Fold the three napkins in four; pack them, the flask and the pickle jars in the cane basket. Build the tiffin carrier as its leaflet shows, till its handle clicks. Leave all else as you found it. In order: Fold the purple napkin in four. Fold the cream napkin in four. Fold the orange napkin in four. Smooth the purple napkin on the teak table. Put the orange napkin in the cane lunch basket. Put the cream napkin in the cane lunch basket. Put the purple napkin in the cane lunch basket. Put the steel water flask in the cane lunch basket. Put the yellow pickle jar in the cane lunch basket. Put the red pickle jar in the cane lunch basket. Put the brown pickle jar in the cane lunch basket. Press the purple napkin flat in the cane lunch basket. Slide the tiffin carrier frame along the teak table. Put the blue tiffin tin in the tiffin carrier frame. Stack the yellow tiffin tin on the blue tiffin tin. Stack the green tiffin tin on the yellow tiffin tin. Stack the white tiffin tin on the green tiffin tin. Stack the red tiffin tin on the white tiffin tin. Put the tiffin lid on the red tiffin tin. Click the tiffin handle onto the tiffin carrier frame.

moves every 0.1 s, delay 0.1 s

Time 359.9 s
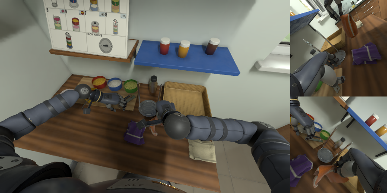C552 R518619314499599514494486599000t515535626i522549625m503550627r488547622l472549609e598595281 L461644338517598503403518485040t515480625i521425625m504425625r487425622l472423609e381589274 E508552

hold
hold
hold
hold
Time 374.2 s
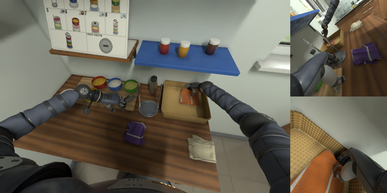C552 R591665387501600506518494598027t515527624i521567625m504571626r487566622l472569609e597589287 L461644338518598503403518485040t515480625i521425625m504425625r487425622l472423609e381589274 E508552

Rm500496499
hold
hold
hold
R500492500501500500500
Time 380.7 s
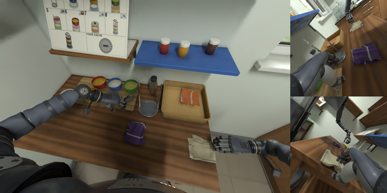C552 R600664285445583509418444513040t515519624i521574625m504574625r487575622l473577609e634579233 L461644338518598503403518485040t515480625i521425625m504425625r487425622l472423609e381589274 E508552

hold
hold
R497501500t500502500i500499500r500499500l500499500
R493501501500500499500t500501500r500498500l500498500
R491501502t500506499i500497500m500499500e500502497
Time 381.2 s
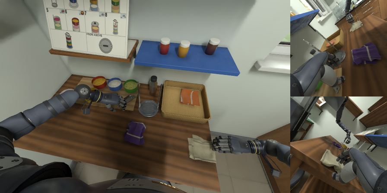C552 R599664285445583509418444513039t515520624i521574625m504574625r487575622l473577609e634579233 L461644338518598503403518485040t515480625i521425625m504425625r487425622l472423609e381589274 E508552

R490502502499500499500t500501500i500499500m500498500l500498500e499504496
R489502502499500499500t500504500i500498500m500499500r500499500e499504497
R489502502500500499500t500499500i499500500m500499500e499502497
R489502502i499500500e499503498
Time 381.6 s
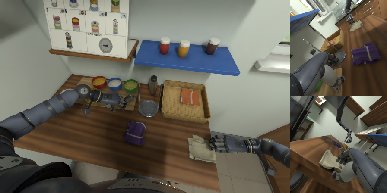C552 R594665286446584508417446513034t515523624i521572625m504573625r487573622l473575609e634580232 L461644338518598503403518485040t515480625i521425625m504425625r487425622l472423609e381589274 E508552

R489501501i500501500e499503498
R489500502e499503498
R490501502e498504498
R491501502e498504498
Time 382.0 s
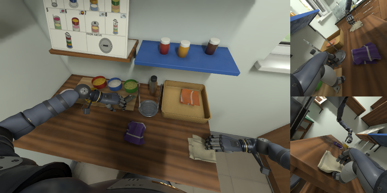C552 R590665287446584508417446513036t515522624i521573625m504572625r487573622l473575609e633582231 L461644338518598503403518485040t515480625i521425625m504425625r487425622l472423609e381589274 E508552

R492500501t500503500i500496500m500496500r500495500l500496500e499503497
R496501500t500504500i500495500l500495500e499503497
Ri500495500m500496500r500495500l500495500e499503498
R502501500t500503500i500495500m500496500r500495500l500495500
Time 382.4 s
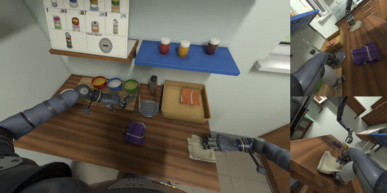C552 R588665287446584508417446513029t515525624i521568625m504569625r487568622l473570609e633583230 L461644338518598503403518485040t515480625i521425625m504425625r487425622l472423609e381589274 E508552

R502501500t500503500i500495500m500496500r500495500l500495500
R502501500t500503500i500495500m500496500r500495500l500495500e498505497
R502502499t500503500i500495500m500495500r500494500l500495500e497506495
R502502499t499503500i500495500m500496500r500495500l500495500e498504498
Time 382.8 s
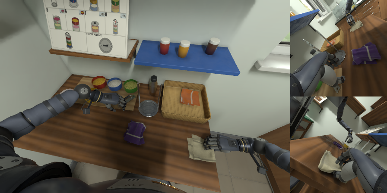C552 R589666287446584508417446513020t515528624i521562626m504564625r487562622l472564609e632585229 L461644338518598503403518485040t515480625i521425625m504425625r487425622l472423609e381589274 E508552

R502501500t500503500i500494500m500495500r500494500l500495500e498503498
R502501500t500503500i500494500m500495500r500494500l500495500e498504497
R502502499t500504500i500494500m500495500r500494500l500495500e498504497
R502502499t500504500i500494500m500495500r500494500l500495500e498504498
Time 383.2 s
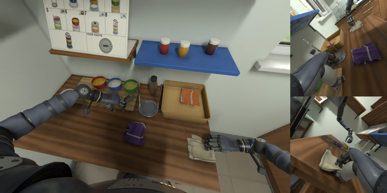C552 R590667287446584508417446513009t515532624i521556626m504558625r487555622l472558609e631586228 L461644338518598503403518485040t515480625i521425625m504425625r487425622l472423609e381589274 E508552

R502502500t500503500i500494499m500495500r500494500l500495500e498504498
Rt500504500i500494499m500495500r500494500l500495500e498504498
R501502500i500494499m500495500l500495500
Rt500503501m500495500l500495500
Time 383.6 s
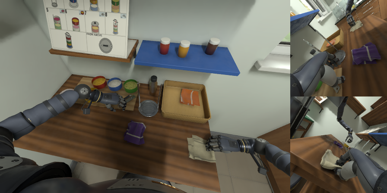C552 R590667287446584508417446513001t515536624i521551626m504553626r487548622l472552609e630588227 L461644338518598503403518485040t515480625i521425625m504425625r487425622l472423609e381589274 E508552

Rt500499500m500494499
Rt500504499m500497498
R501502500t500510497i499491497m501496498
Rt501516495i498489496m501495497
Rt501516495
hold
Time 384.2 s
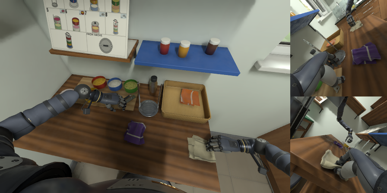C552 R590667287446584508417446513000t516536624i521551626m504552626r487548622l472549609e630588227 L461644338518598503403518485040t515480625i521425625m504425625r487425622l472423609e381589274 E508552

hold
R499497500
R498491500
R498487500
R497485500
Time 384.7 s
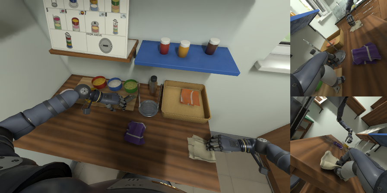C552 R590664287446584508417446513000t515536625i520550626m504552626r487548622l472549609e631585226 L461644338518598503403518485040t515480625i521425625m504425625r487425622l472423609e381589274 E508552

R496484501500500499500
R495483501
R493483502499501498500
R491484502499501497500
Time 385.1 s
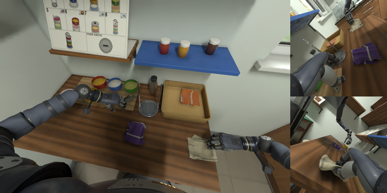C552 R587657288448585508416448514000t515536625i520550626m504552626r487548622l472549609e634580224 L461644338518598503403518485040t515480625i521425625m504425625r487425622l472423609e381589274 E508552

R491485502500501496500
R492486502500501497500
R493487502500501498500
R494490501500500498500
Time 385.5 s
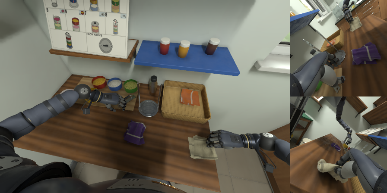C552 R584651289453588509414452515000t515536625i520550626m504552626r487548622l472549609e636574223 L461644338518598503403518485040t515480625i521425625m504425625r487425622l472423609e381589274 E508552

R496494500
hold
hold
hold
hold
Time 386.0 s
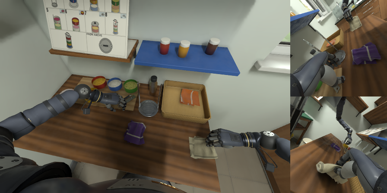C552 R583650289453588508413453515000t515536625i520550626m504552626r487548622l472549609e636573222 L461644338518598503403518485040t515480625i521425625m504425625r487425622l472423609e381589274 E508552

R497494502499502497500
R494487503498504494500
R492482503498505493500
R491481502498506493500
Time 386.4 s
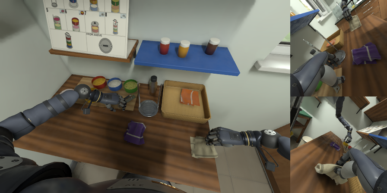C552 R581645290460591508411459520000t515536625i520550626m504551626r487548622l472549609e638567221 L461644338518598503403518485040t515480625i521425625m504425625r487425622l472423609e381589274 E508552

R491481503498506493500
R491481504498506492500
R490480504497506492500
R489479504497506492500
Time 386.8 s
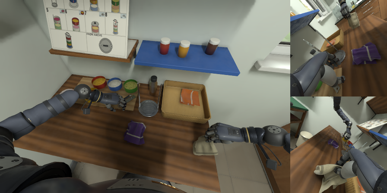C552 R578637291472596508409471530000t515536625i520550626m504551626r487548622l472549609e639559220 L461644338518598503403518485040t515480625i521425625m504425625r487425622l472423609e381589274 E508552

R490483505498508494500
R491489506499511497500
R492492506499512498500
R492493507499512498500
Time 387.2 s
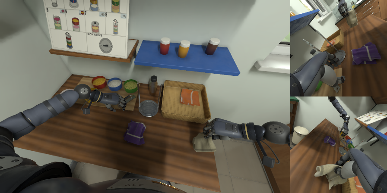C552 R574631294480598509413478544000t515536625i520550626m504551626r487548622l472549609e640555219 L461644338518598503403518485040t515480625i521425625m504425625r487425622l472423609e381589274 E508552

R491493507499513498500
R490492507499514499500
R491492508498514499500
R491492508498513498500
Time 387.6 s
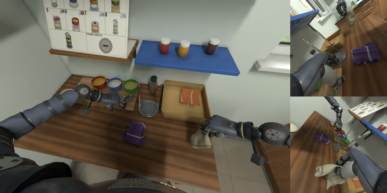C552 R570628297484598511423481560000t515536625i520550625m504551626r487548622l472549609e640554220 L461644338518598503403518485040t515480625i521425625m504425625r487425622l472423609e381589274 E508552

R490492508499514498500
R490492508499514498500
R490491509499515498500
R491491509499515498500
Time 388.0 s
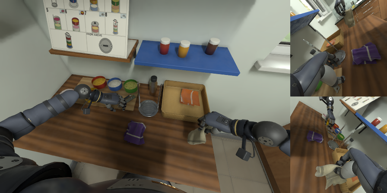C552 R566624301490599511436485575000t515536625i520550625m504551626r487548622l472549609e639559221 L461644338518598503403518485040t515480625i521425625m504425625r487425622l472423609e381589274 E508552

R491493510499515499500
R490494512501515500500
R490496514503515500500
R490498516504515501500
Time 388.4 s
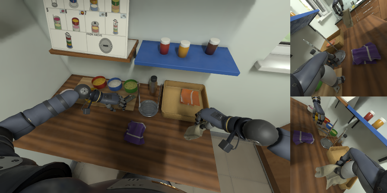C552 R562622306493599514454484587000t515536625i520550625m504551626r487548622l472549609e637569226 L461644338518598503403518485040t515480625i521425625m504425625r487425622l472423609e381589274 E508552

R490499517504515501500e490534514
R490499516504514501500
R489499516505514501500
R489500517505515501500
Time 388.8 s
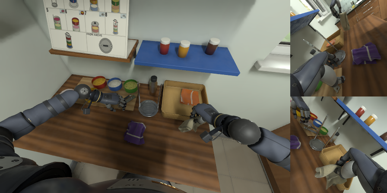C552 R558621313495597522475477594000t515536625i520550625m504551626r487548622l472549609e632585232 L461644338518598503403518485040t515480625i521425625m504425625r487425622l472423609e381589274 E508552

R490499517505515501500
R490499517505514501500
R490499518506513501500
R491500521507511500500
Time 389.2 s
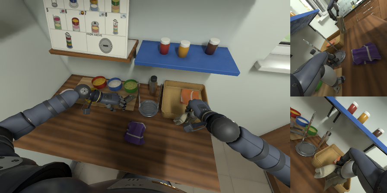C552 R553621322499595530496470595000t515536625i520550625m504551626r487548622l472549609e621600239 L461644338518598503403518485040t515480625i521425625m504425625r487425622l472423609e381589274 E508552

R493501527510507500500
R495501532513505500500
R496501533514504499500e484513508
R496501533514503499500
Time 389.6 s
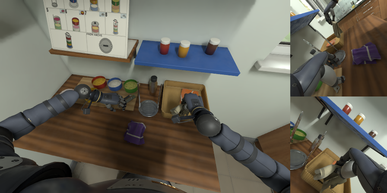C552 R551621333502590544504456590000t515536625i520550625m504551626r487548622l472549609e614607242 L461644338518598503403518485040t515480625i521425625m504425625r487425622l472423609e381589274 E508552

R498503534512502500500
R500506535509502500500
R502507536507501500500
R503507536505501500500e490503517
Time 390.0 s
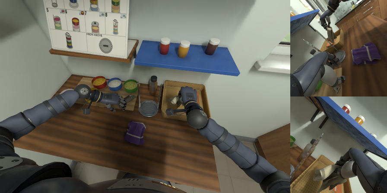C552 R551623351504581558506442581000t515536625i520550625m504551626r487548622l472549609e605613248 L461644338518598503403518485040t515480625i521425625m504425625r487425622l472423609e381589274 E508552

R504507535505501499500e490501518
R503508534504500499500
R503509533503500500500
R503509532503501500500
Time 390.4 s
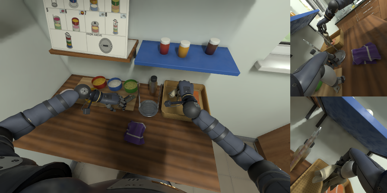C552 R552627367506578563506437578000t515536625i520550625m504551626r487548622l472549609e600613256 L461644338518598503403518485040t515480625i521425625m504425625r487425622l472423609e381589274 E508552

R504510530
R504510529
R505510528
R504510526e491495517
